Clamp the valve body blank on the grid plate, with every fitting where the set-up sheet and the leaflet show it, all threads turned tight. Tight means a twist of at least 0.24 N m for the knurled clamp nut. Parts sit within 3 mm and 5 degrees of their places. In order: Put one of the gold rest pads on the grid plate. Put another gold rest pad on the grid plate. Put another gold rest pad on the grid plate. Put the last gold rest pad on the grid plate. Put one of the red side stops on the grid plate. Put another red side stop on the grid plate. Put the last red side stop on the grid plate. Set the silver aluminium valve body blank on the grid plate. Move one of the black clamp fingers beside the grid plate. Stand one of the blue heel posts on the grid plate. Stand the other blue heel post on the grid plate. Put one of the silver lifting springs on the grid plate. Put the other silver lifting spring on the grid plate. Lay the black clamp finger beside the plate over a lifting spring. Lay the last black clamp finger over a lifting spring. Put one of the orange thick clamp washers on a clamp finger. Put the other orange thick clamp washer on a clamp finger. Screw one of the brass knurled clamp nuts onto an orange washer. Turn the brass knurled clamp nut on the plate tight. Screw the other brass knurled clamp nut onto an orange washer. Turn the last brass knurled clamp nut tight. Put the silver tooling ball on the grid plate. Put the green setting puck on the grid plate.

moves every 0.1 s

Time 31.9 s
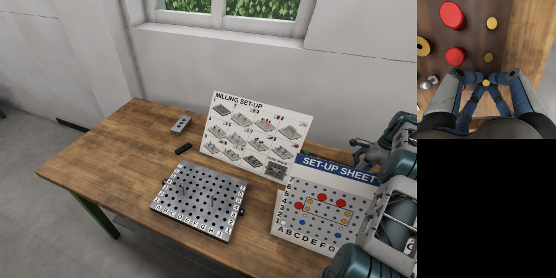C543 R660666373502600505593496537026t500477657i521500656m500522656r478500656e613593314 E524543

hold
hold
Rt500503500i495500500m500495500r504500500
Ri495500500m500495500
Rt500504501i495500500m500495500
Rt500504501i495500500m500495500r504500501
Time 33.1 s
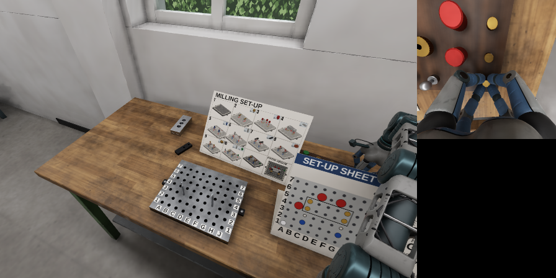C543 R660666373502600504593496537013t500484657i516500657m500516658r484500657e613593314 E524543

R500501500t500511494i482500490
Ri483500490m500483490
hold
hold
R500495500
R500488500
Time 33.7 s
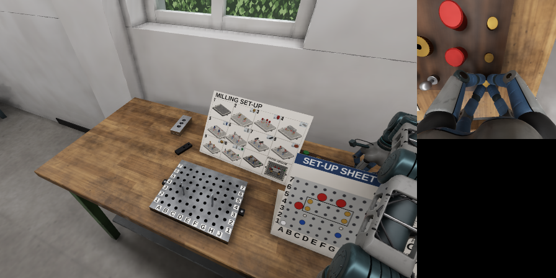C543 R660666373502600504593496537012t500484657i515500657m500515657r484500657e613593314 E524543

R499483500501500500500
R496481499
R487479496500498500500
R476477493500495500500
R464476490501494500500
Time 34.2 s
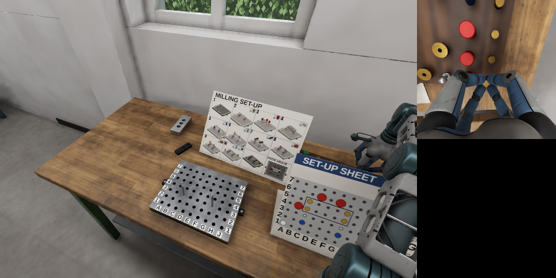C543 R654656372502600505591496540012t500484657i515500657m500515657r484500657e609583311 E524543

R457477488501493500500
R452479488500492500500
R449481489500492500500
R448482490500492500500
R448483492500492500500
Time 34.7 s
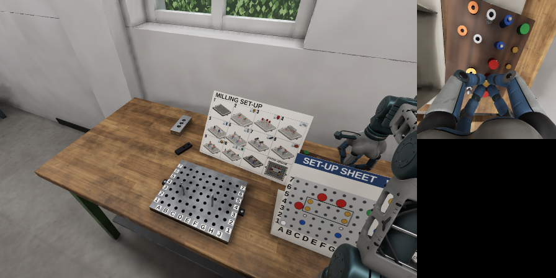C543 R629645366503600508585494552012t500484657i515500657m500515657r484500657e593564299 E524543

R447484495499493500500e475485484
R446484498498494500500
R447485500498496500500
R446486503497497501500
R446488505497498501500
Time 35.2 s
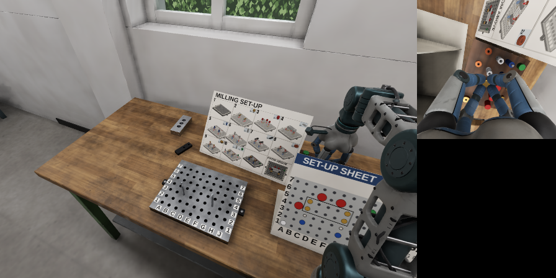C543 R600637365503600506579494561012t500484657i515500657m500515657r484500657e579558293 E524543

R446491506497499501500
R445494506497500501500
R445496506496501501500
R445498504496502501500
R445501502497503501500
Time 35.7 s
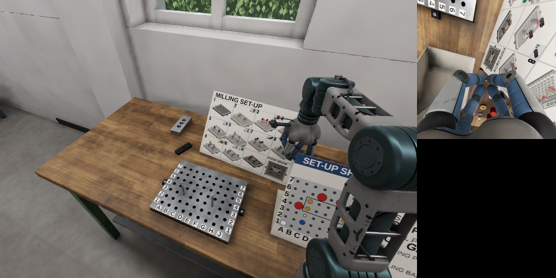C543 R571633367502600500580499560012t500484657i515500657m500515657r484500657e567557296 E524543

R445503499497503501500
R446503498498503501500
R446503497498503500500
R446504496498503500500
R445504495499504501500
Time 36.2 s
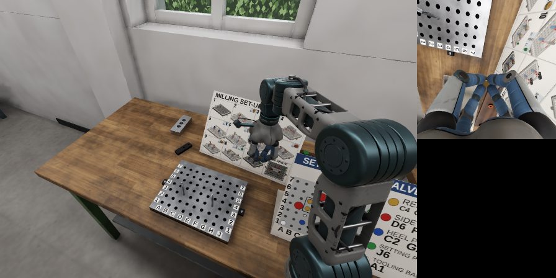C543 R541635366501600496583501555012t500484657i515500657m500515657r484500657e554557299 E524543

R446504494499504501500
R446503493500504501500
R446503492500504501500
R446502491501505500500
R446501490502505500500e477502501
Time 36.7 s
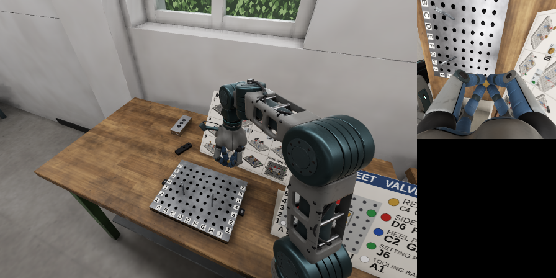C543 R512637362500600495588502548012t500484657i515500657m500515657r484500657e541558300 E524543

R446501490502505500500
R448502489502505500500
R451502490503504500500
R455502490503504500500
R464503491503504500500
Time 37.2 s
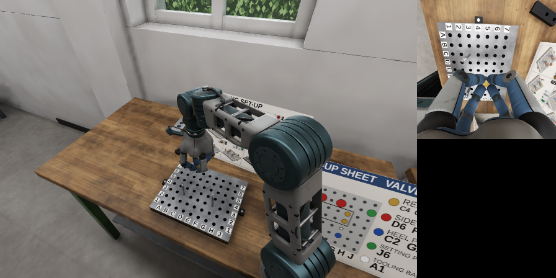C543 R485638357501600500592499540012t500484657i515500657m500515657r484500657e527559300 E524543

R471505493502503500500
R480508495
R488510497501501501500
R495510499
R499509499
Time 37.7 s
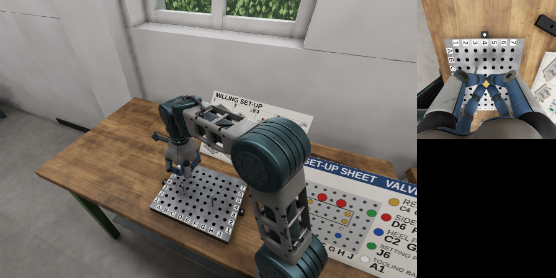C543 R475642354501600502593499537012t500484657i515500657m500515657r484500657e521560300 E524543

R500506500
hold
hold
hold
R501513499t500509495r517501490
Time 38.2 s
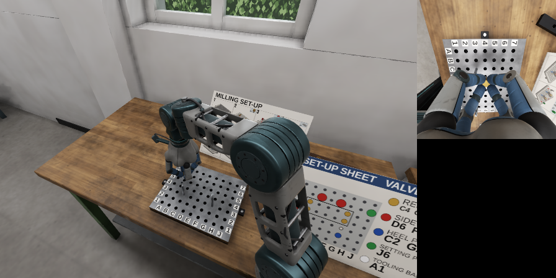C543 R475644354500600502593499537012t500484657i515500657m500515657r484500657e521560301 E524543

R502525498
R502527499
R501522500
R501520500
R500519500
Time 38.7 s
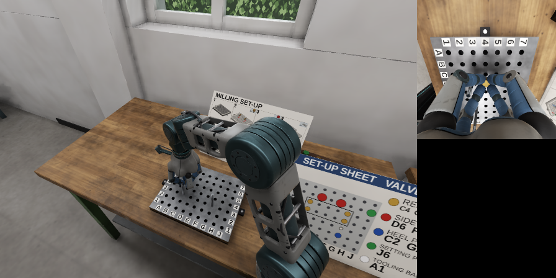C543 R476658354501600502593499537012t500484656i515500657m500515657r484500657e519562303 E524543

R500514500
R500509500
hold
R501501500
hold
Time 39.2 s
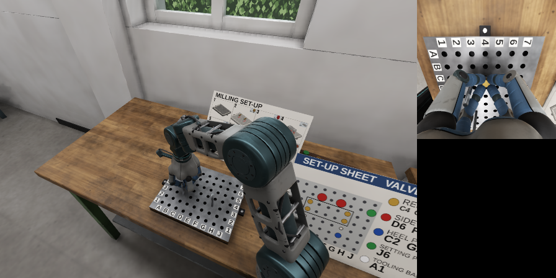C543 R476661354501600502593499537012t500484656i515500657m500515657r484500657e518563305 E524543

hold
hold
R500500499500500499500
R500501499
R499503499
R500504500
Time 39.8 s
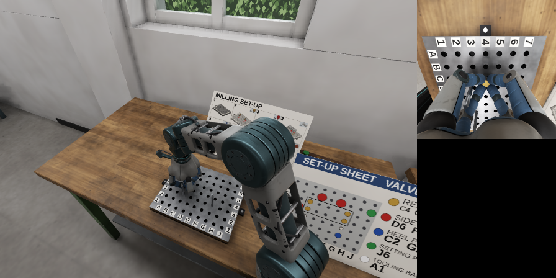C543 R476662354501600502593498537012t500484656i515500657m500515657r484500657e518563305 E524543

R500505500
R500505500
R500505500
R500504499
R501504499
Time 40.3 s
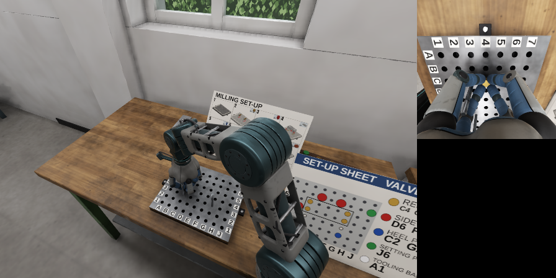C543 R476665354501600502593498537012t500484656i515500657m500515657r484500657e517564305 E524543

R501504500
R500502500
hold
hold
Rt500507497i487500493m500487493r513500493
Rt500502499i495500498m500495498r504500498
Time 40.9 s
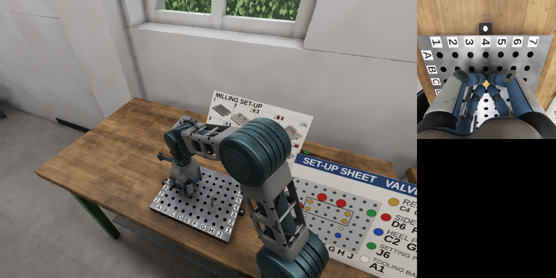C543 R476665354501600502593498537013t500484657i515500657m500515657r484500657e517564306 E524543

Rt500499500i501500500m500501500r499500500
Rt500497500i503500500m500503500r497500500
Rt500496500i504500500m500504500r496500500
hold
Rt500499500i503500500m500503500
hold
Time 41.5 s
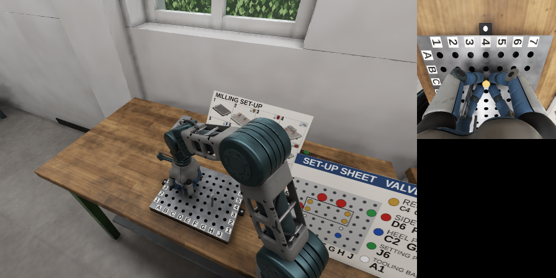C543 R476665354501600502593498537022t500479657i521500657m500520657r479500657e517564306 E524543

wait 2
R500499500
R500492500
R501485500t500497500i503500500m500503500r497500500
R508481502
R517480506m500503500
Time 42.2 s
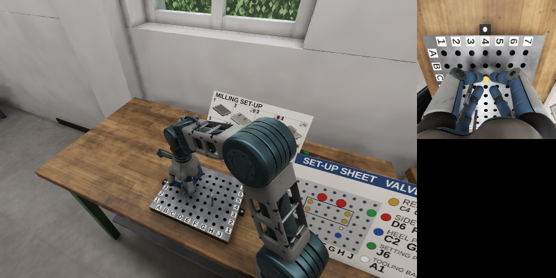C543 R477660354501600502593498537027t500477657i523500657m500523657r477500657e519563304 E524543

R529478511500501499500t500498500
R538477513i501500500r499500500
R545478515501501499500
R549480516
R551481515500501499500
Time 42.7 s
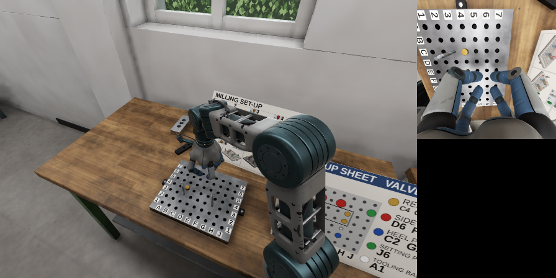C543 R497648361502600503593497536030t500475657i524500657m500524657r476500657e532559301 E524543

R551483515
R552484514
R553485513501499500500
R554487511501498500500
R554488509500497499500
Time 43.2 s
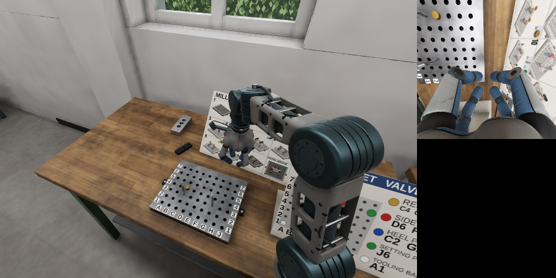C543 R526640369502600504593496537030t500475657i524500657m500524657r476500657e546557299 E524543

R554489507500496500500
R555491505500495500500
R557492501500494500500e529499494
R556493498500493500500
R556495494500493501500
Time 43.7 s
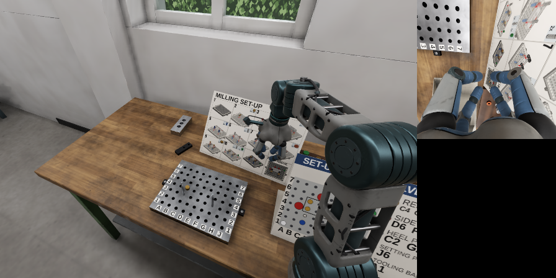C543 R555635370501600505589497546030t500475657i524500657m500524657r476500657e560557297 E524543

R556497491500493501500
R555498489500493500500
R555499488500493500500
R555501489500494500500
R556504491500495500500
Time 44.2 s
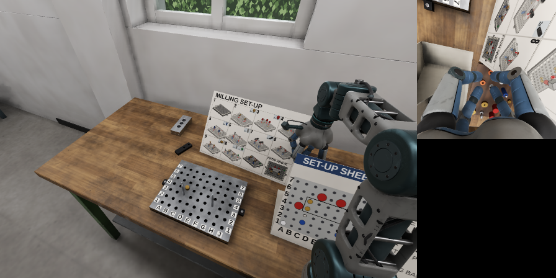C543 R585635365500600505582498557030t500475657i524500657m500524657r476500657e573557292 E524543

R556507495
R555509499
R554511504500502500500
R554513509500504499500
R552516514500506499500
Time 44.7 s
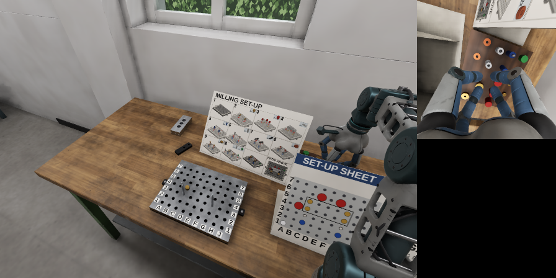C543 R615640365499600504582498557030t500475657i524500657m500524657r476500657e587562298 E524543

R550518518501508499500
R548520521501510499500
R545521522501510498500
R539523521501509498500
R532523519501508499500
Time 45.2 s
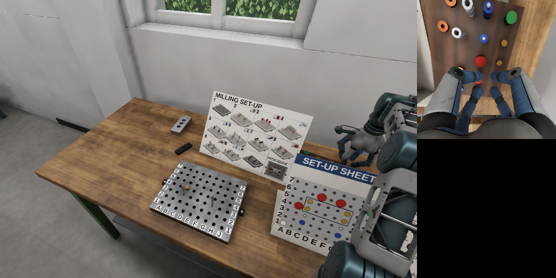C543 R640651375501600504590497543030t500475657i524500657m500524657r476500657e601577312 E524543

R523522514501506499500
R515521510501504499500
R507517506
R502513503
hold
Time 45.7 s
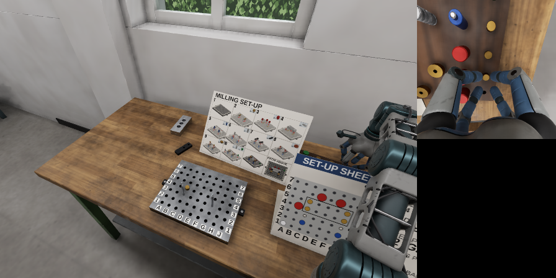C543 R647661380502600505593497538030t500475657i524500657m500524657r476500657e606588317 E524543

R499501501
hold
hold
R499505500
R499509500
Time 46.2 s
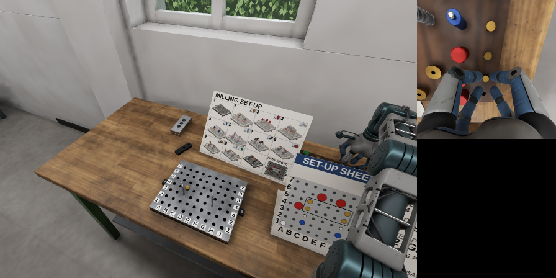C543 R647662380502600505593496538030t500475657i524500657m500524657r476500657e606588317 E524543

R500511501
R500510501
R500508500
R500506500
hold
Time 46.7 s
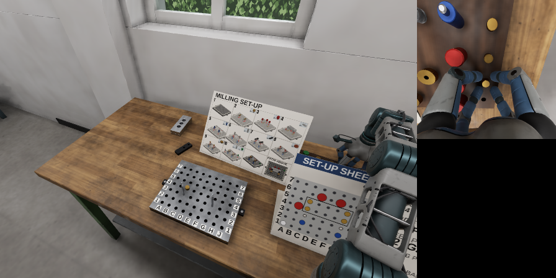C543 R647666380502600505593496538030t500475657i524500657m500524657r476500657e606589318 E524543

Rt500500501
Rt500502499i495500498m500495498r504500498
R500502500t500507497i488500495m500488495r511500495
R500502500500501500500t500511495i482500492m500482492r517500492
hold
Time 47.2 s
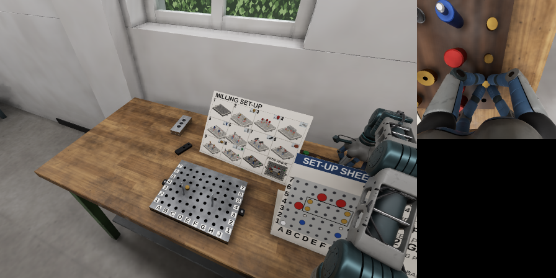C543 R647667380502600505593496537014t500483654i516500654m500515654r484500653e606589318 E524543

hold
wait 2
Rt500503499i493500497m500494497r507500497
Rt500501499i498500499m500499499r502500499
R500498500t500499500i501500500m500501500r499500500
R500494500
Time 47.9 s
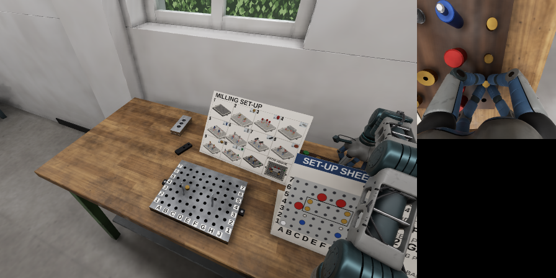C543 R647667380502600505593496537015t500482654i517500654m500516654r483500654e606589318 E524543

R500490500i499500500m500499500r501500500
R500488499i501500500m500501500r500500501
R500487500t500497502i504500502m500505502r497500502
R500487500t500496503i506500503m500507503r495500503
R500489500t500495503i506500503m500506503r494500503
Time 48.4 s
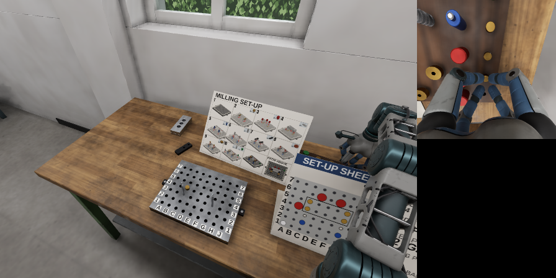C543 R647661380502600505593496537021t500479656i519500656m500520655r481500655e605587317 E524543

Rm500504502
Ri503500501m500503501r497500501
R501500500t500499500
hold
Rr499500500
R500502500
